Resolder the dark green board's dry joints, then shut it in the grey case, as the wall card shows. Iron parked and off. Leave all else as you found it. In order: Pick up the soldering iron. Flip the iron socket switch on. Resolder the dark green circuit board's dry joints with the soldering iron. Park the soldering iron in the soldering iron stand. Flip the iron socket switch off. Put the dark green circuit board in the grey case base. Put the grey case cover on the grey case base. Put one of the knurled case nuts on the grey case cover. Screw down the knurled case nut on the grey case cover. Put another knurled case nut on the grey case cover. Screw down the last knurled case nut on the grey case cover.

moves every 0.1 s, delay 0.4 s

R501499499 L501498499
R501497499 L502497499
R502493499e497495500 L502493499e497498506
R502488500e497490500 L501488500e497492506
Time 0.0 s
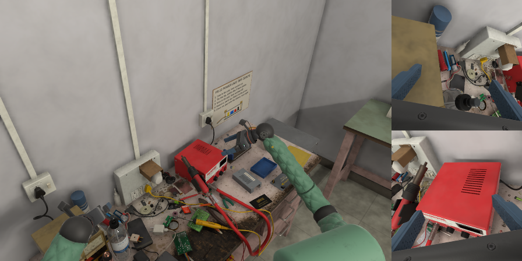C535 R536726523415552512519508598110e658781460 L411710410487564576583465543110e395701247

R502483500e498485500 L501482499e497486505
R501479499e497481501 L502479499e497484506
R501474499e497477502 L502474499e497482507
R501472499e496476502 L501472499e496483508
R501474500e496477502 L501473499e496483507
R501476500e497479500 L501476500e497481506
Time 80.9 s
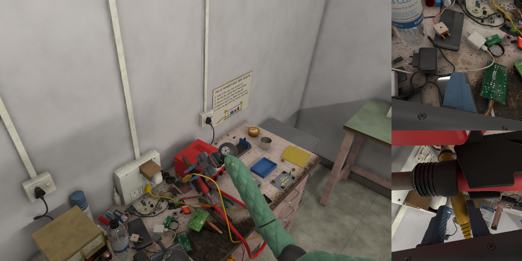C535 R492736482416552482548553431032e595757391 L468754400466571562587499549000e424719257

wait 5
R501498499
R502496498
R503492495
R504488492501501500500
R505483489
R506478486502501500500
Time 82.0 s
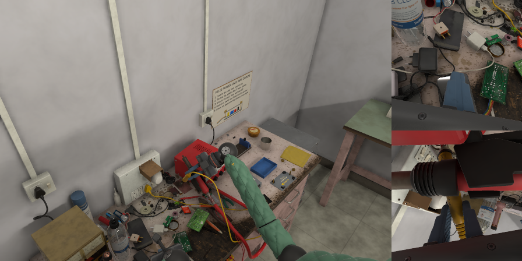C535 R492736481416552482548554431019e596757391 L468754400466571562587499549000e424719257

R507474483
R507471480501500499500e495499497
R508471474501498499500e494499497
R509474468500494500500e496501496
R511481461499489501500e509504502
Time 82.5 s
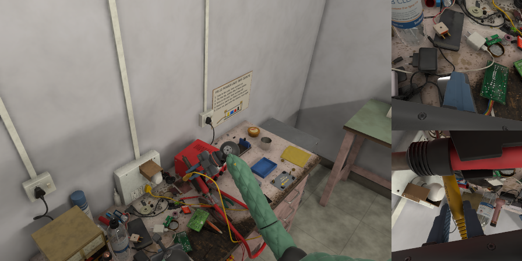C535 R494728476416553485547555431019e597759389 L468754400466571562587499549000e424719257

R512487452498484501500e529504513
R512496449497481501500e545503521
R511503450497481501500e542502519
R508510453497483501500e536503514
R503517460498487501500e523506504
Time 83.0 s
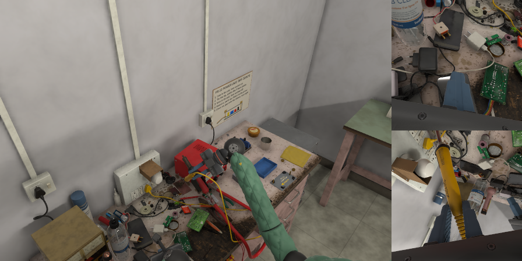C535 R497717462418553479553555435019e597761387 L468754400466571562587499549000e424719257

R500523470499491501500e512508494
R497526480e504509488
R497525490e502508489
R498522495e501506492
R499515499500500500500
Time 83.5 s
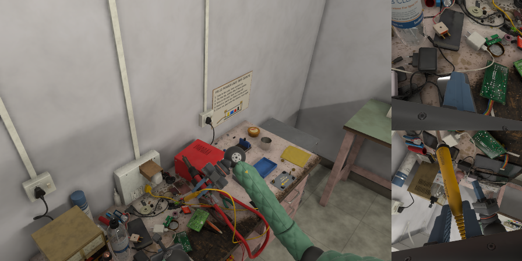C535 R501720438427552455569554451019e617764393 L468754400466571562587500549000e424719257

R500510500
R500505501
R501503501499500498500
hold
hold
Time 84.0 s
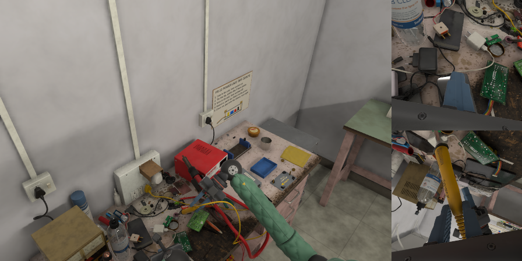C535 R499732432429551452570554454019e620769387 L468754400466571562587500549000e424719257

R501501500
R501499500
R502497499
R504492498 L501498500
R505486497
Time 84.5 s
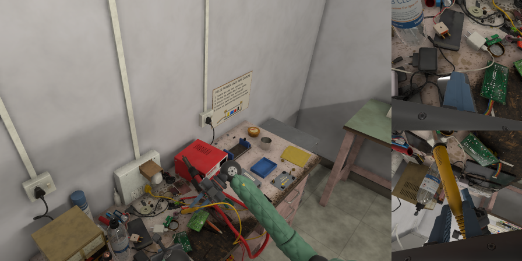C535 R499733432429550451570555454019e620769387 L468754400466571562587499549000e424719257

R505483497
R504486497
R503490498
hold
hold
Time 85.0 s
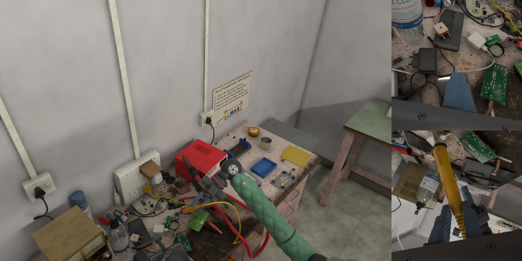C535 R500730432429551451571553453019e620768388 L468754400466571562587499549000e424719257

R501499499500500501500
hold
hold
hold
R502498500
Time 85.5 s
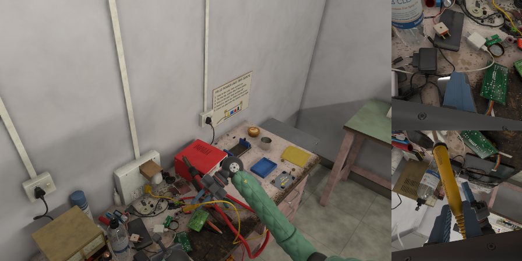C535 R500727431429551451571553453019e619767389 L468754400466571562587499549000e424719257

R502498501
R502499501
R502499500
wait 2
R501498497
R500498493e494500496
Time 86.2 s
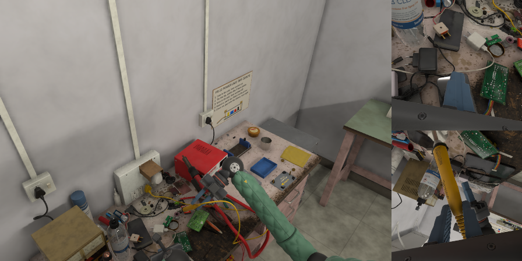C535 R500727431429551451571554453019e620767389 L468754400466571562587499549000e424719257

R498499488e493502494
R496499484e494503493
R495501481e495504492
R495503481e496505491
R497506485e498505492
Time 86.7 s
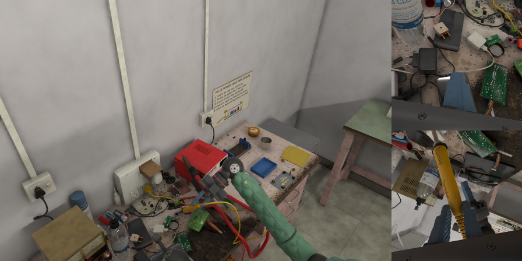C535 R500727429429551451571553453019e619768388 L468753400466571562587500549000e424718257

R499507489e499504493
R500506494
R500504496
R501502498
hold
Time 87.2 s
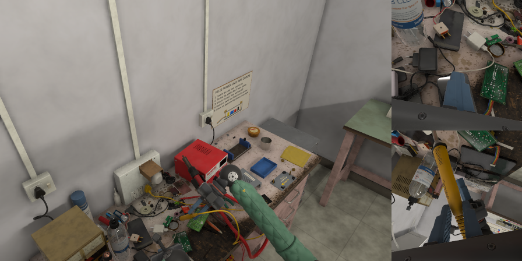C535 R497729421429551451571554453019e618771383 L468754400466571562587499549000e424719257

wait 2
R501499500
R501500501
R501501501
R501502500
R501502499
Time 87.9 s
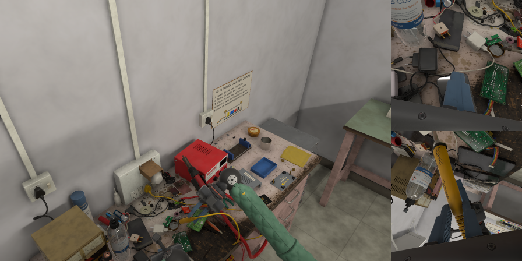C535 R497731420429551451571554453019e619772381 L468754400466571562587499549000e424719258

R502502499
R502502500
R501503500
R501503500
R502503499
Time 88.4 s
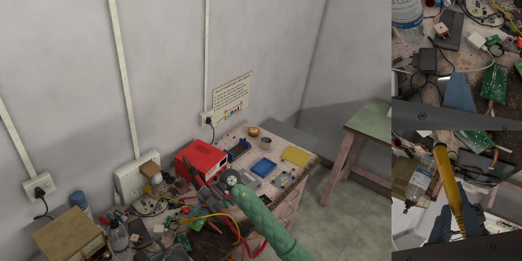C535 R497733420429551451571553453019e619772381 L468754400466571562587499549000e424719257

R502502499
R501498500
hold
hold
hold
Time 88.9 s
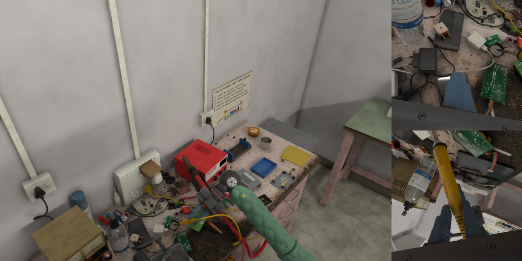C535 R497735420429551451570554454019e620773380 L468754400466571562587499549000e424719258

hold
hold
R502495499
R502492499
R501493500
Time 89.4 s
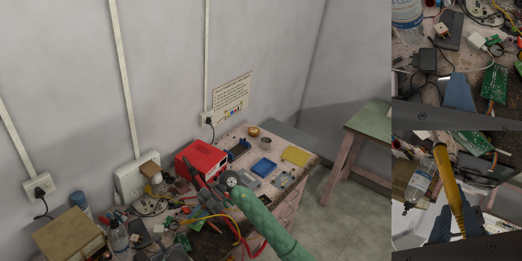C535 R497735420429551451570554454019e620773381 L468754400466571562587499549000e424719258

hold
hold
hold
R503494498
R504489496
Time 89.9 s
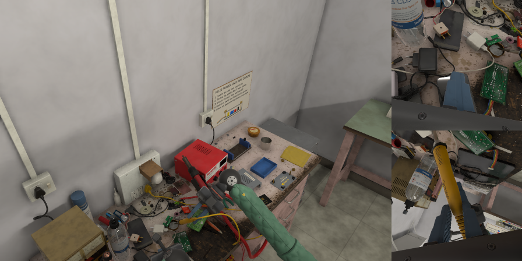C535 R497733420429551451571553453019e620772381 L468754400466571562587499549000e424719258

R507485490
R510484483
R515485474e504506491
R520489466e508510485
R523496460e514514479
R524502459e518515476
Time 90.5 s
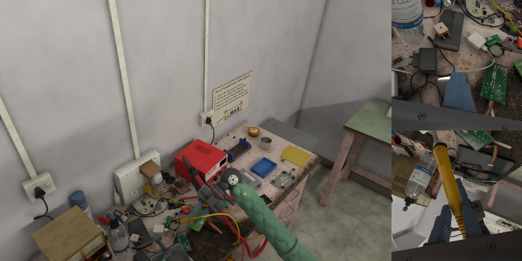C535 R498730418429551451570553453019e620772382 L468754400466571562587499549000e424719257

R521506465e516513478
R516506473e513510483
R510505483e508506489
R506504490e504503494
Re500500498
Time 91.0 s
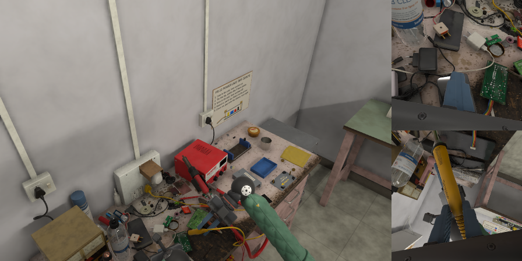C535 R509727399429551452570554453019e629780370 L468753400466571562587499549000e424719258

hold
hold
hold
hold
R502500499
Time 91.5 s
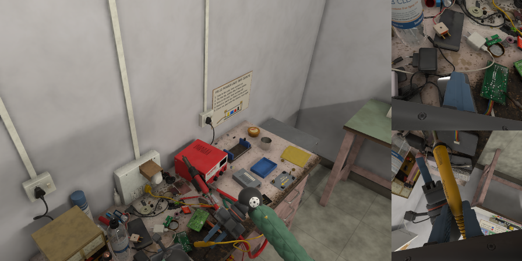C535 R512729392429551451571554453019e632782366 L468754400466571562587499549000e424719258

R502501499
R502501500
R502501501
R502501501
R502501501
R502501501
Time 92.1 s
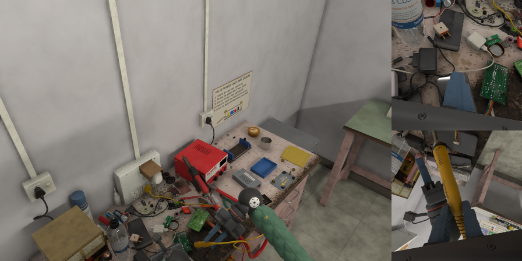C535 R512730392429551451570554453019e633782366 L468754400466571562587499549000e424719258

R503501501
R503501501
R501498499
hold
hold
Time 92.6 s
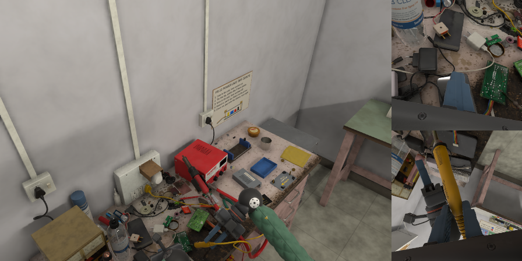C535 R513731393429551451570554453019e633782365 L468754400466571562587499549000e424719258

hold
hold
hold
R501499500
hold
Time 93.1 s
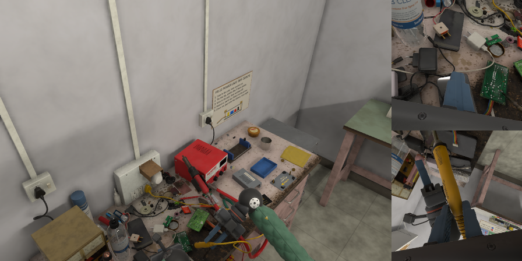C535 R513731393429551451571554453019e634782366 L468754400466571562587499549000e424719258

hold
hold
hold
R501499501
hold
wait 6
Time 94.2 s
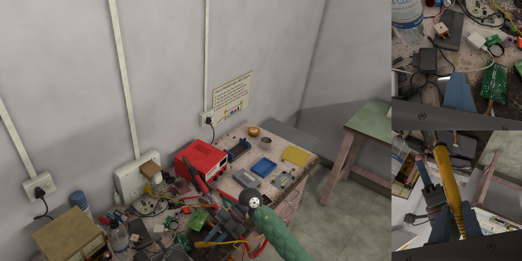C535 R513731393429551451570554454019e633782366 L468754400466571562587499549000e424719258

R501497500
R501495500
R500493502
R499493505
R494490511
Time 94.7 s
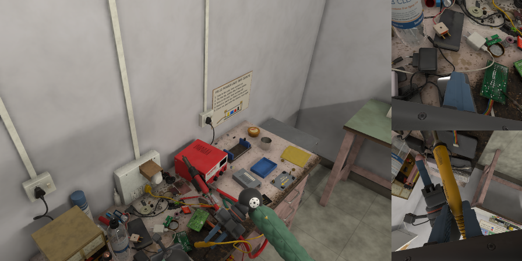C535 R513731393429551451570554453019e633782366 L468754400466571562587499549000e424719258

R490486518
R484486528e477486523
R479491536e475483525
R478499537e478484523
R479504537e482485520
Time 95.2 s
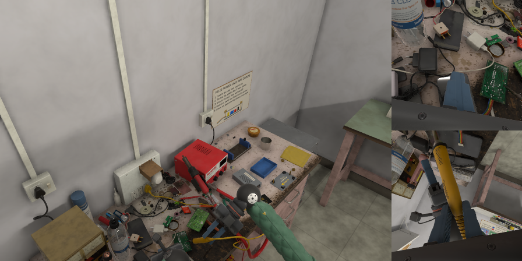C535 R510728397429551451571554454019e631780369 L468753400466571562587500549000e424719258

R485509529e487490513
R489510521
R494510512
R498507506
R501503502
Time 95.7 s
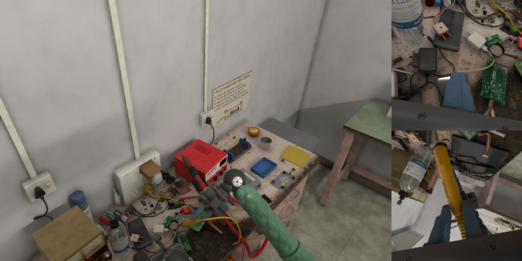C535 R499727415429551450571553454019e621773380 L468754400466571562587499549000e424719258

hold
hold
R506498505
R512498510
R516499516
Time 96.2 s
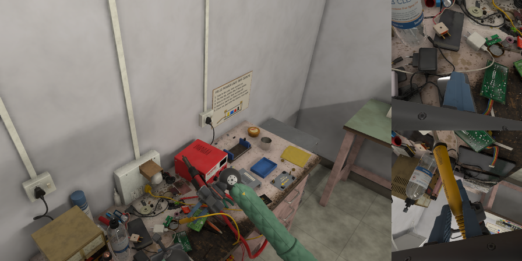C535 R497731419429551451570554453019e620772382 L468753400466571562587499549000e424719257

R516501518
R510502516e500496507
R503503511
R498501506
R498499504
R500498502
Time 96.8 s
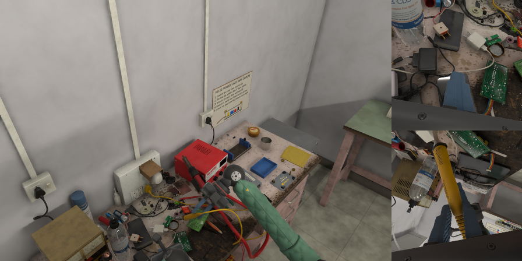C535 R502732425429551451570553453019e623771385 L468754400466571562587500549000e424719258

hold
R501499500
hold
hold
R501498500
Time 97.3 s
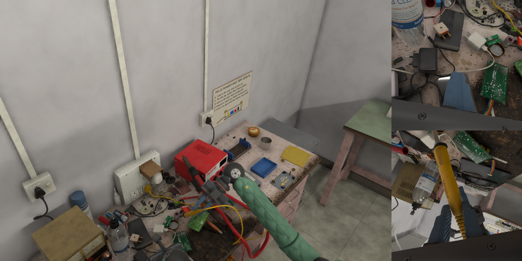C535 R502733429429551451571553453019e623770386 L468754400466571562587499549000e424719257

hold
R501498501
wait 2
R504498497
R506498494
R507496493
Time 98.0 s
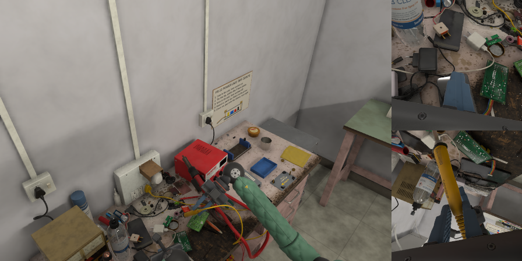C535 R501733429429551451571553453019e622770386 L468754400466571562587499549000e424719257

R506493494
R504494496
hold
hold
hold
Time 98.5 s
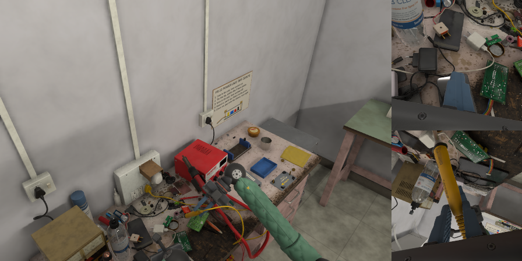C535 R503732427429551451570554453019e624771385 L468754400466571562587499549000e424719257

R502494498
R502489496
R504485490
R506484483e495501497
R508486472e498505490
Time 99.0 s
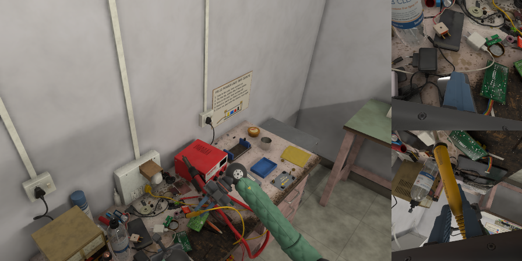C535 R504731427429551451571553453019e624771385 L468754400466571562587499549000e424719257

R510490464e502509485
R512497459e507512480
R512504458e510514477
R510508465e510512479
R508509474e508510483
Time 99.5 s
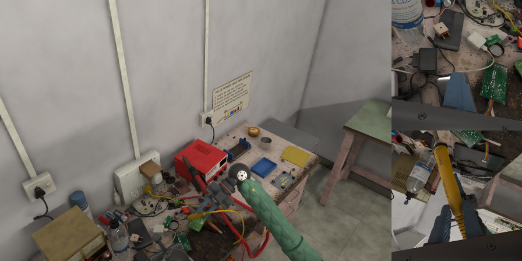C535 R506725418429551451570554453019e624772383 L468754400466571562587499549000e424719257

R505508484e505506489
R503506491e502503494
hold
hold
hold
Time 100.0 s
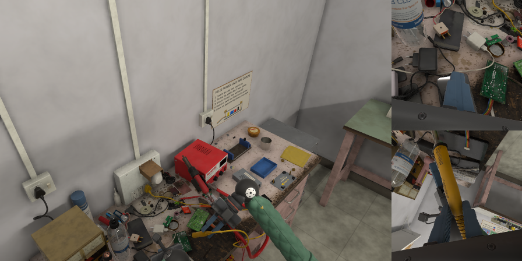C535 R510728400429551451570554453019e629779372 L468754400466571562587499549000e424719258

R502499499
R503500500
hold
R502500501
R502501501
R502501501
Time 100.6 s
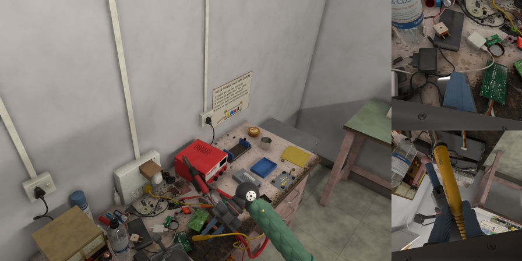C535 R511729399429551451571553453019e631780370 L468754400466571562587499549000e424719258

R502501501
R502501501
R503501501
R503500501
R502500501
